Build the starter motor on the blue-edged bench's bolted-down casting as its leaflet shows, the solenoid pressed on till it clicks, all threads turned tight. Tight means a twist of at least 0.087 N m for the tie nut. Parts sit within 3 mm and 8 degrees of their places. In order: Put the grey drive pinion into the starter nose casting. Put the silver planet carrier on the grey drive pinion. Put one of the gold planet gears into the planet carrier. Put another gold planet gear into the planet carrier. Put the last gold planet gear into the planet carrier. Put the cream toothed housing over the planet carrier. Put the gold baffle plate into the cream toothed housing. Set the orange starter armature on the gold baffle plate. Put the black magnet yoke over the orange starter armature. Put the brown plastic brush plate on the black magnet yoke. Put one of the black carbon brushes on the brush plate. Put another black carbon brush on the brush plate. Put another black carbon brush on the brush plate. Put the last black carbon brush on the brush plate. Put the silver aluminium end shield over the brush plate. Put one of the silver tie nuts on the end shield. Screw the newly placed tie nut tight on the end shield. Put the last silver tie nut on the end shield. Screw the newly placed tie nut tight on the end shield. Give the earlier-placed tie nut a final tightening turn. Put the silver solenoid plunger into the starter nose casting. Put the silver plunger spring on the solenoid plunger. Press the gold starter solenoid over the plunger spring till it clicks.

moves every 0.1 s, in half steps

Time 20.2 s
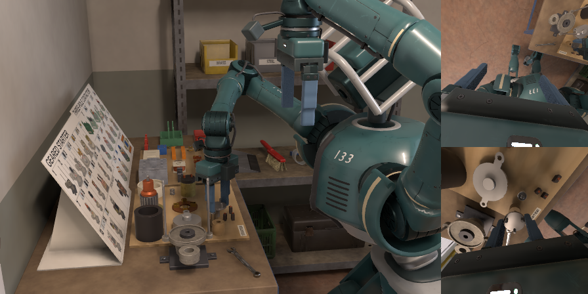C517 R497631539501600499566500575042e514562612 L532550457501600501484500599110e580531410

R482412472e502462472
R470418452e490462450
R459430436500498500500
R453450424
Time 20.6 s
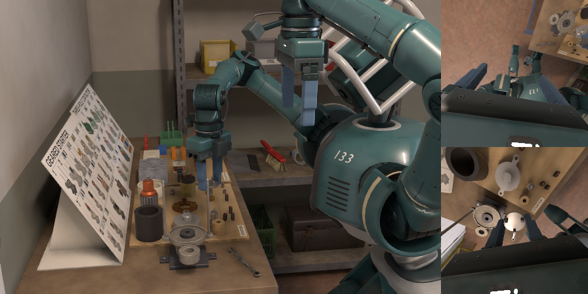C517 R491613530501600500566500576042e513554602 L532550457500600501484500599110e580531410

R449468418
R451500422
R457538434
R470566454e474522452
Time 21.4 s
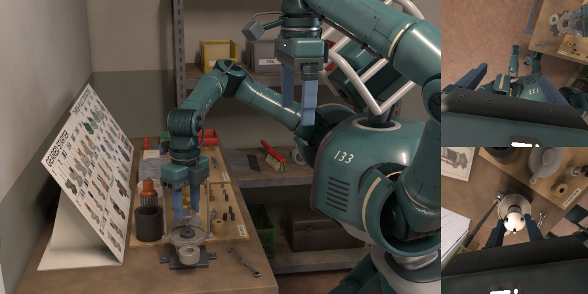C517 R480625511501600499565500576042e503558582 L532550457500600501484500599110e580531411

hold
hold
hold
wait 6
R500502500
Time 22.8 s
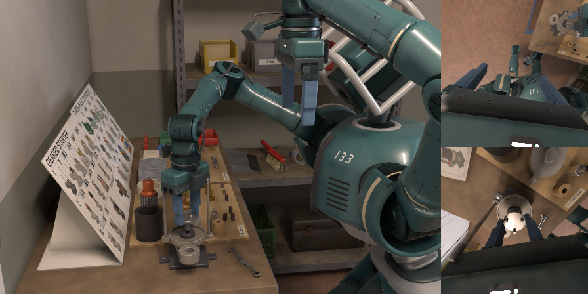C517 R480627511501600499565500576042e502559582 L532550457500600501484499599110e580531411

R500506500
R500504500
R500504500
hold
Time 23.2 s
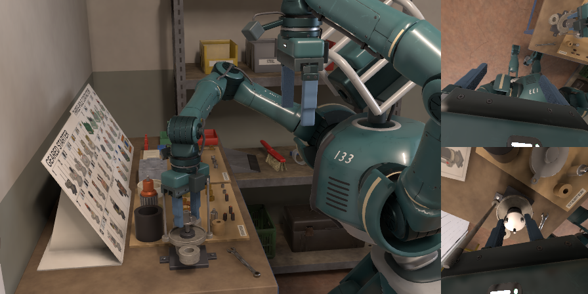C517 R480628511501600499565500576042e502560582 L532550457500600501484499599110e580531411

R500504500
R500506500
R500508500
R500510500
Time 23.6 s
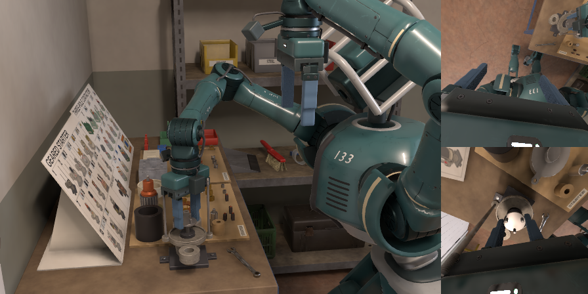C517 R480630511500600499565500576042e501560582 L532550457500600501484499599110e580531411

R502512500
R502512500
R500510500
R500510500
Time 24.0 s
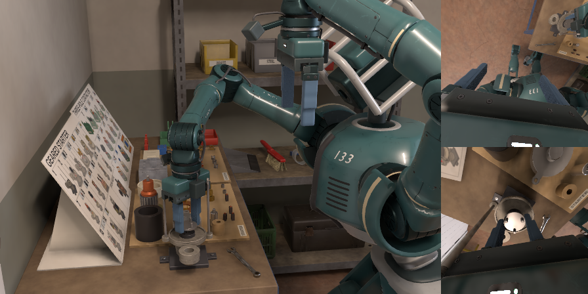C517 R480632511501600499565500576042e501561582 L532550457500600501484499599110e580531411

R500510500
R500510500
R500510500
R500508500
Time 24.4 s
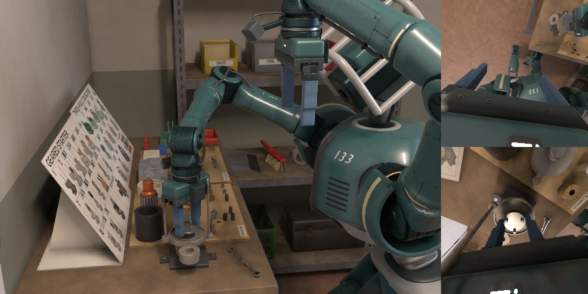C517 R480634511500600499565500576042e500562582 L532550457500600501484499599110e580531411

R500504500
R500502500
hold
hold
hold
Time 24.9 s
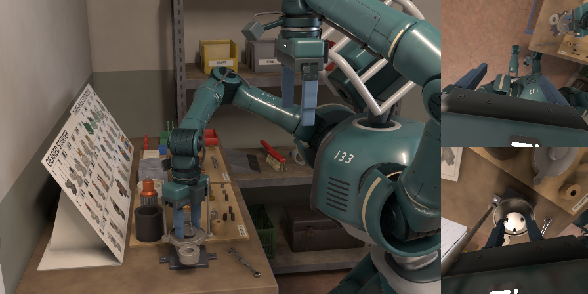C517 R480635511500600499565500576042e500563582 L532550457500600501484499599110e580531411

R500500500500498500510
R500500500500498500509
hold
hold
R500490500
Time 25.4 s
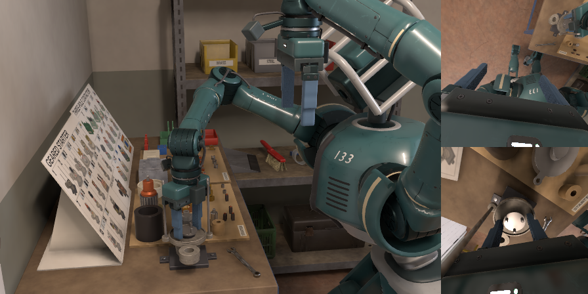C517 R480635511500600499565500576051e500563582 L532550457500600501484499599110e580531411

R500474500
R500456500
R500444500e514472500
R500432504500504500500
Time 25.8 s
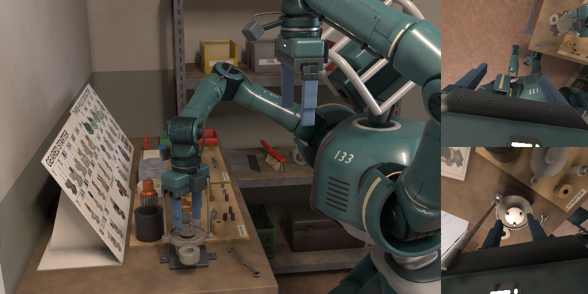C517 R480627511500600499565500576051e502559582 L532550457500600501484500599110e580531411

R502420508500510500500
R504422530500516498500
R511438564500522498500
R515464592498528498500e539488584
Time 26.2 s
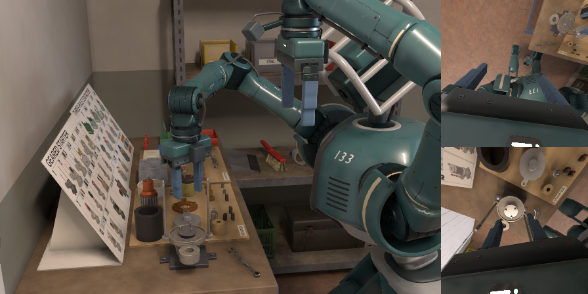C517 R481612517501600499573500569051e507553589 L532550456500600501484499599110e580531410

R517492604498530498500e543500596
R517512606498532498500e545514596
R515524608498532498500e547528596
R515530606498532498500e549536590
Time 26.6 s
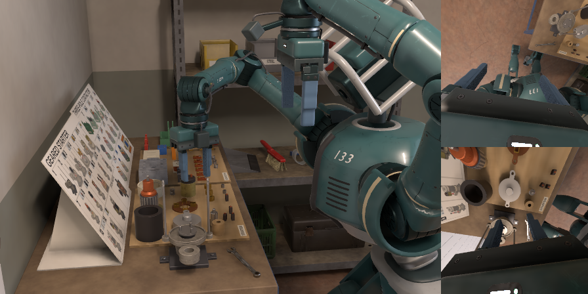C517 R484612540502600497586500550051e517556610 L532550457500600501484499599110e580531410

R517530604498534498500e553540586
R517532604498534498500e559546581
R515532604498534498500e563554575
R515536604498532498500e565562569
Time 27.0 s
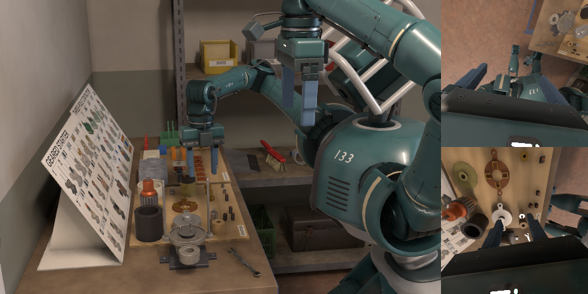C517 R487619562502600494596500527051e529566628 L532550457500600501484499599110e580531410

R515540602498532498500e567566561
R515550594498532498500e564570551
R513562586500530498500e558584543
R509570570500526500500e552570532
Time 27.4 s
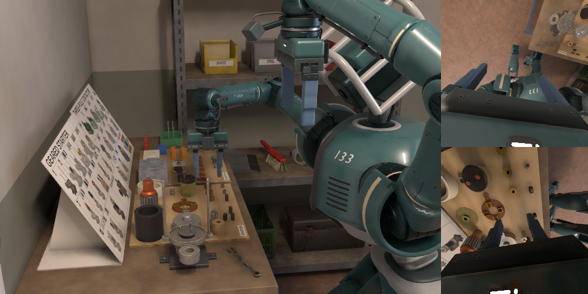C517 R490629582501600492600499505051e543582640 L532550457500600501484499599110e580531410

R506570548500522500500e538550520
R502556526500516500500e522532510
R502542512500510500500
R500522504
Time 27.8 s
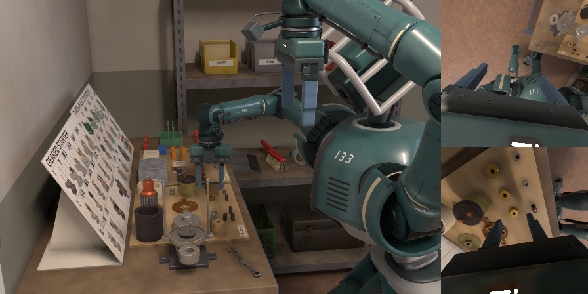C517 R491642590500600491600499492051e549590643 L532550457500600501484499599110e580531410

R500508500
hold
hold
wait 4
R500510500500500500487
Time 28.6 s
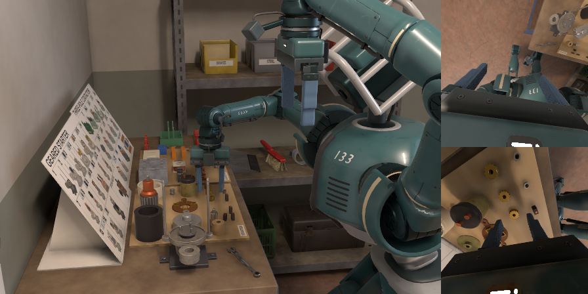C517 R491643590500600491600499492051e549590643 L532550457500600501484499599110e580531411

R500520500
R500526498
R500528498
R500524500
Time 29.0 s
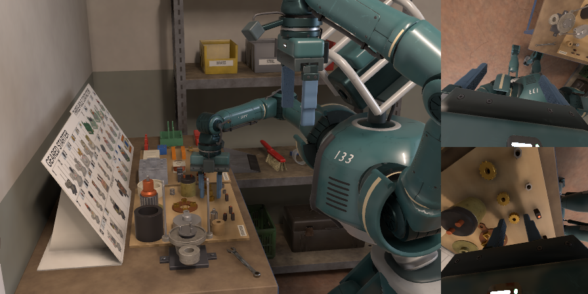C517 R491648589500600491600499492038e548591643 L532550457500600501484499599110e580531411

R500516500
hold
R500502500
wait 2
R500500500500500500474
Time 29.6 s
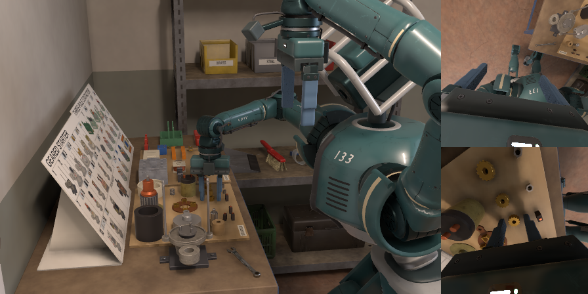C517 R491650589500600491600499492038e548591643 L532550457500600501484499599110e580531411

hold
hold
hold
hold
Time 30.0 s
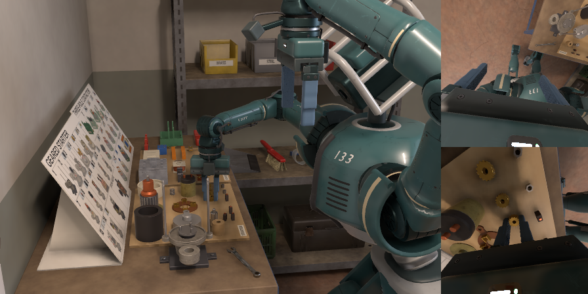C517 R491650589500600491600499492019e548591643 L532550457500600501484499599110e580531411

hold
R500490500500502500500
R500472500
R498446490500508500500
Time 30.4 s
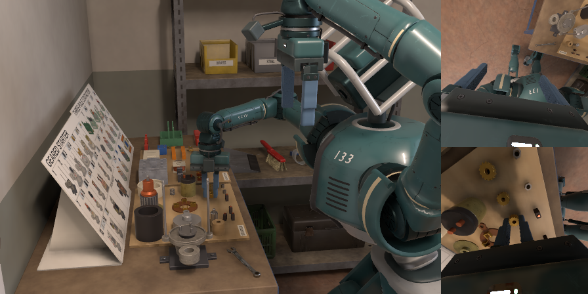C517 R491646589500600491600499490019e549591643 L532550457500600501484500599110e580531411

R496422474500520500500
R490414452500528500500
R485422430500530498500
R481434414500532498500
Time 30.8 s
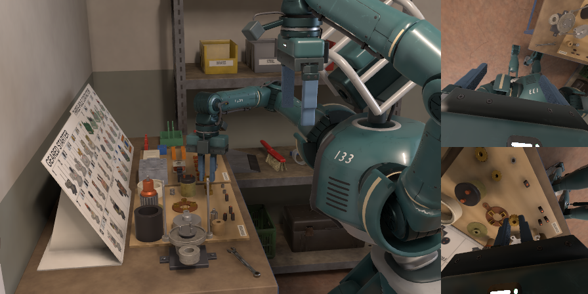C517 R488629578499600492596499471019e541583639 L532550457500600501484500599110e580531411

R479446404500534500500e432428453
R479456398498536500500e431428441
R477462396498538500500e433432433
R477466396498538500500
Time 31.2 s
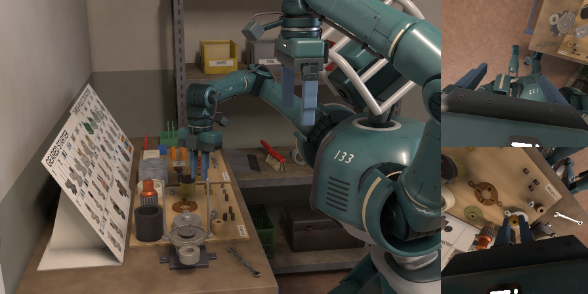C517 R484620556497600493584499446019e526568627 L532550457500600500484500599110e580531410

R477466394500538502500
R477466394500536502500
R477468394500536500500e455450406
R477474396498536500500e461456404
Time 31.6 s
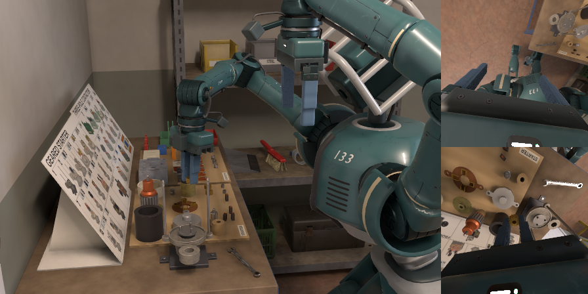C517 R479613533495600495567499426019e515557608 L532550457500600500484500599110e580531411

R477480392498534500500e465464398
R479502396500532500500
R479534406500532502500
R485558432498526502500
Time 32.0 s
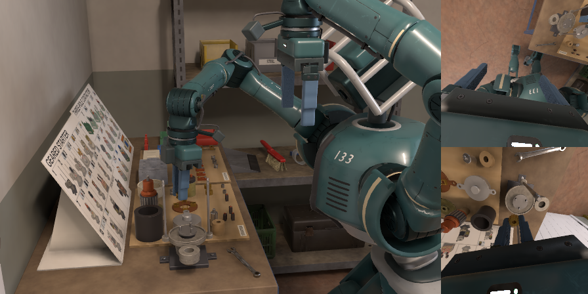C517 R475616512494600496547500412019e507552586 L532550456500600501484500599110e580531411

R492572468498516500500
R496566492498508500500
R500546500
R500524500
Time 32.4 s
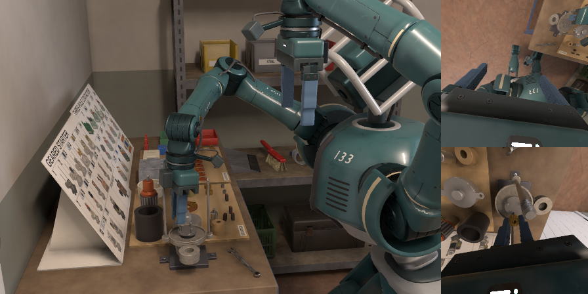C517 R475628510494600496542499409019e504556582 L532550457500600501484500599110e580531411

R500510502
hold
hold
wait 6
R500502500
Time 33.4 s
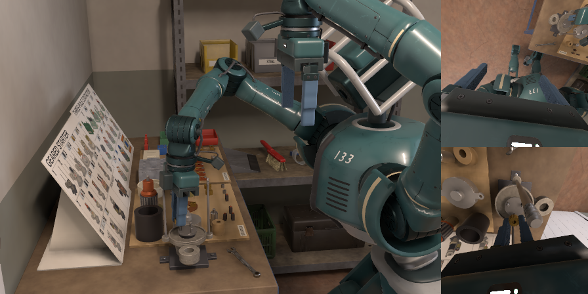C517 R475628510493600496542499409019e503557582 L532550457500600501484499599110e580531411

R500504500
R500506500
R500508500
R500506500
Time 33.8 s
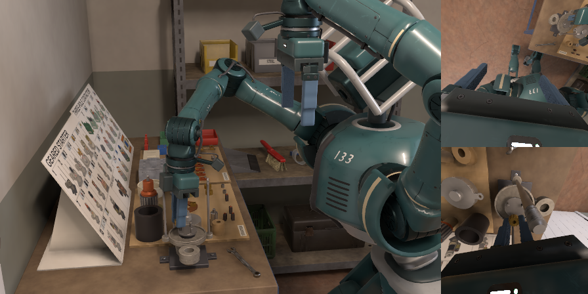C517 R475629510493600496542499409019e503557582 L532550457500600501484499599110e580531411

R500504500
R500504500
R500504500
R500504500
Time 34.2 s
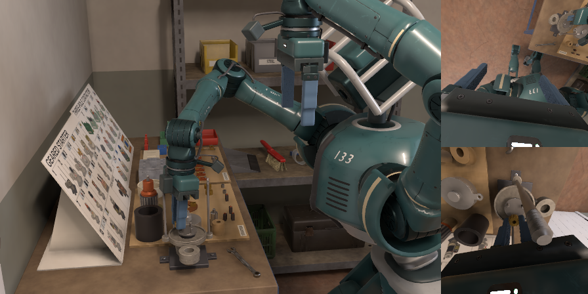C517 R475630510493600496542499409019e503558582 L532550457500600501484499599110e580531411

R500504500
R500506500
R500508500
R500508500
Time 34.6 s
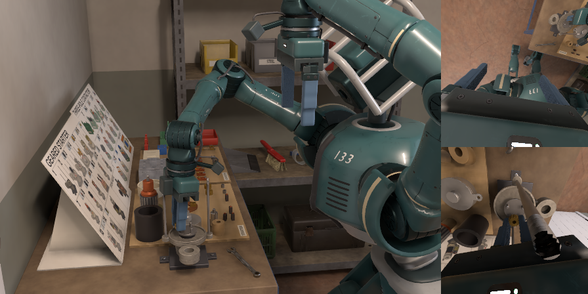C517 R475632510493600496542499409019e502558582 L532550457500600501484499599110e580531411

R500508500
hold
R500504498
hold
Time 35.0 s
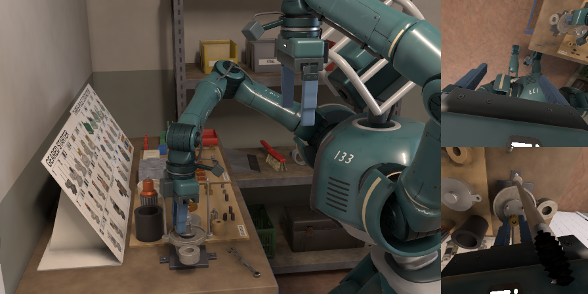C517 R475633510493600496542499409019e502559582 L532550457500600501484499599110e580531411

R500502500
hold
hold
R500500500502500500519
hold
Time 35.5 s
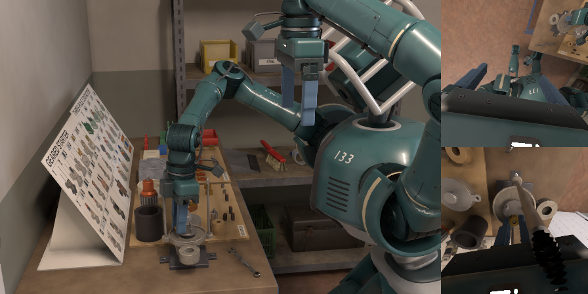C517 R475633510493600496542499409021e502559581 L532550457500600501484500599110e580531411

R500500500500500500500
hold
hold
hold
R500490500
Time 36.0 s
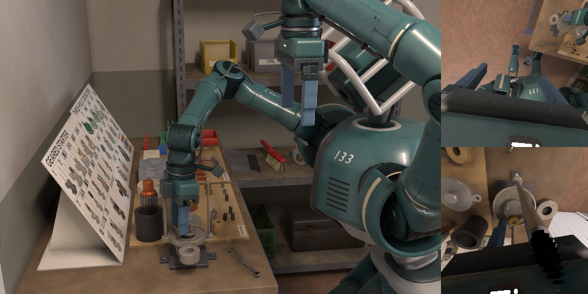C517 R475633510493600496542499409038e502559581 L532550457500600501484499599110e580531411

R500472500
R500450500
R500430502500498500500e518470502
R502418516500496498500
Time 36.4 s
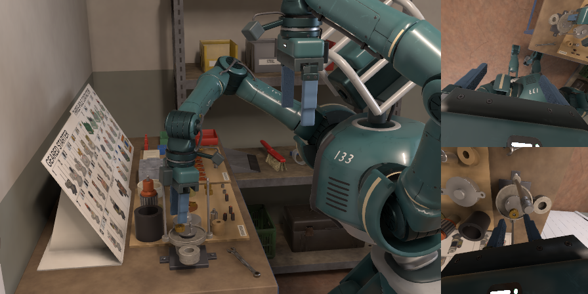C517 R475623510493600496543499410038e504555582 L532550457500600501484499599110e580531411

R506416544502492496500
R511434574504488494500
R515460596504486494500
R517488606504486494500
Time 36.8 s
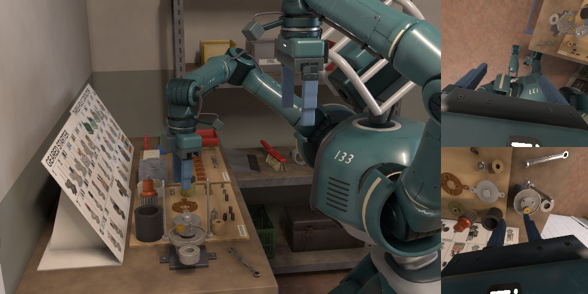C517 R477609524497600497550499413038e510552594 L532550457500600501484499599110e580531411

R517502612504486494500e535518588
R515512612506486494500e539522584
R517516612506484494500e541530580
R517518612506484492500e543536576
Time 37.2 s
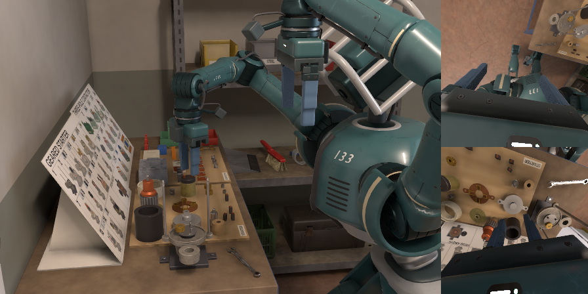C517 R480611547501600500559499419038e518557612 L532550457500600501484499599110e580531410

R517516612506484492500e545538572
R515516610506486494500e547540566
R515516610506486494500e549544562
R515518612506484494500e551546556
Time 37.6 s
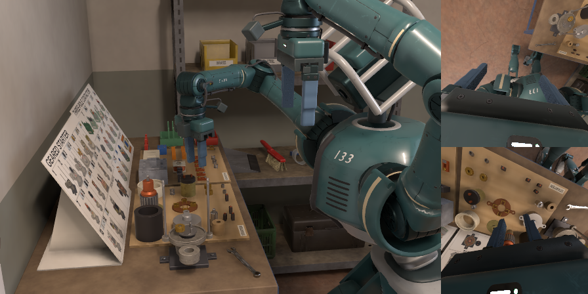C517 R483614571505600504568499426038e528566627 L532550457500600501484499599110e580531410

R515518612508484494500e550546550
R517520610508486494500e550552546
R515526608506486494500e550552540
R513538604506486496500e548554534
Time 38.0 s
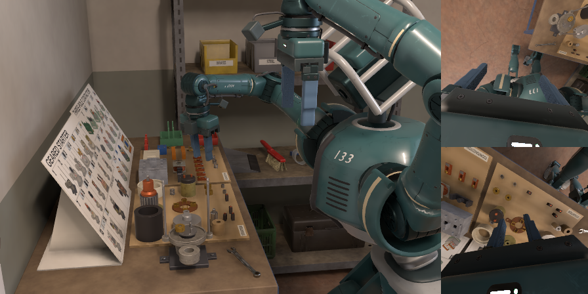C517 R486619594509599508575499434038e539577637 L532550457500600501484499599110e580531410

R513550598508486496500e546550528
R511560580508488496500
R506564554506490498500
R502558532504494498500
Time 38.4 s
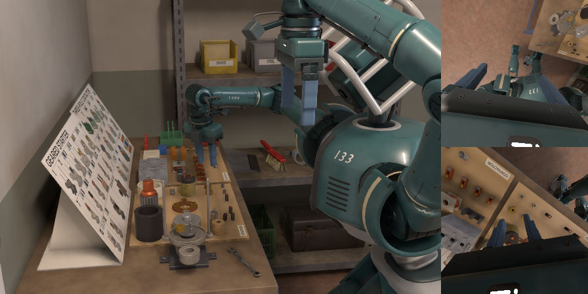C517 R488631611510599513581499442038e547587642 L532550457500600501484499599110e580531410

R500540514502496500500
R500522504
hold
R500502500
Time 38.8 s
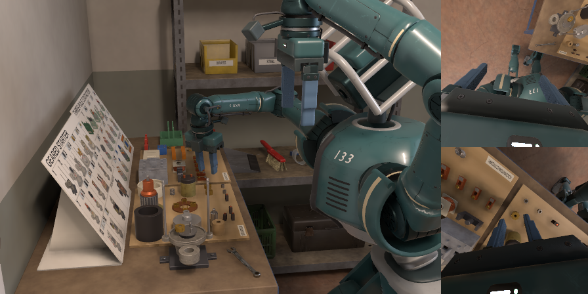C517 R488636613510599514582500443038e548589642 L532550457500600501484499599110e580531410

hold
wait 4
R500512500
R500526500500500498500
R500538500
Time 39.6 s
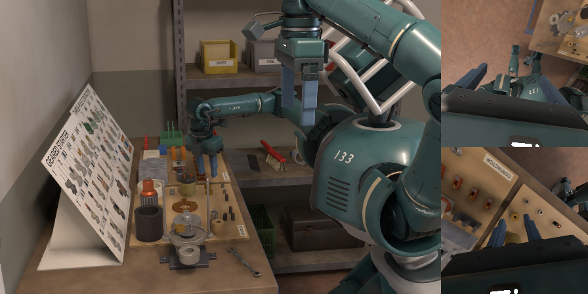C517 R488640613511598514582499443038e548589642 L532550457500600501484500599110e580531410

R500540500
R500538500
R500534500
R500528500
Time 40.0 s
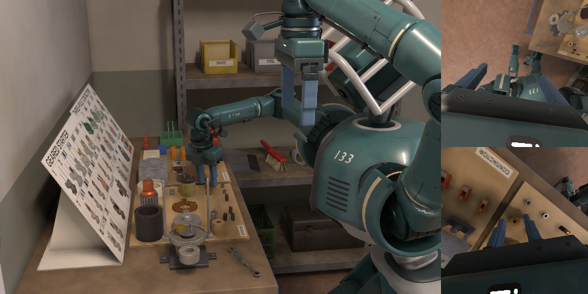C517 R488648613511598514582499443038e548590642 L532550457500600501484499599110e580531410

R500520500
hold
R500502500
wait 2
R500500500500500500474
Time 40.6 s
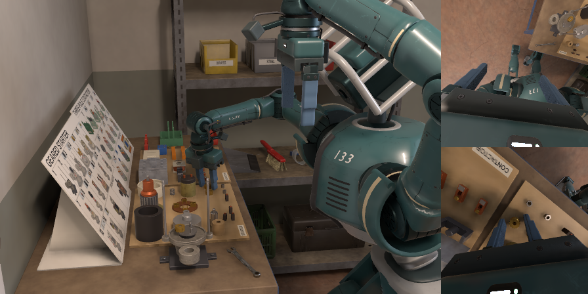C517 R488650613511598514582499443038e548590643 L532550457500600501484499599110e580531410

hold
hold
hold
hold
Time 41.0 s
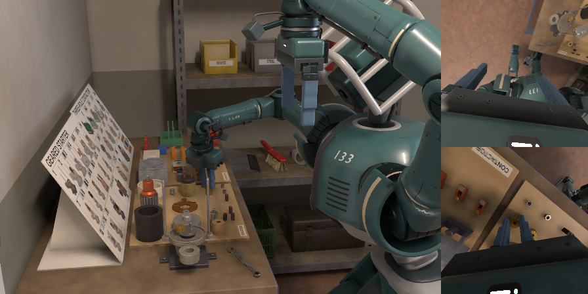C517 R488650613511598514582499443019e548590643 L532550457500600501484499599110e580531410

hold
R500490500
R500474500
R500450492
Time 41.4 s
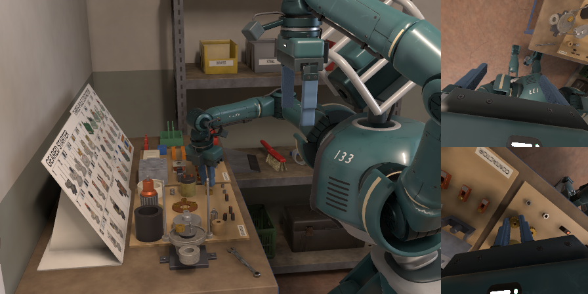C517 R488646613511598514582499443019e548590643 L532550457500600501484500599110e580531410

R498428478500502500500
R496418456
R495424432502502500500e454466480
R493438416e446460474
